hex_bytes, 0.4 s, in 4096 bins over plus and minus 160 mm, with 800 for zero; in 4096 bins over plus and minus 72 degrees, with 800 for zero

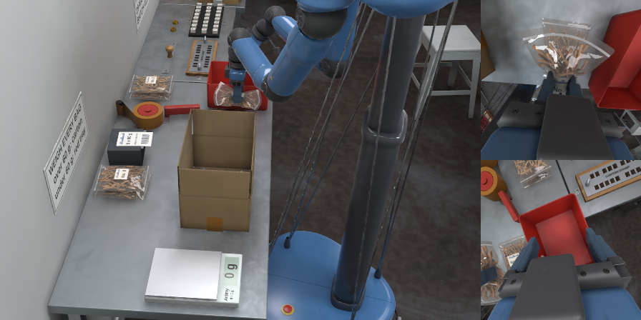R 20 1137 1954, -55 82 15, 26 0 97, 94. L 17 1170 1740, 0 100 1, 15 -1 99, 28. Base. Camera 2112, 1 64 77, 100 -2 0

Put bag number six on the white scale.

800800800800800800000A5C4C240375388A800B77800800800
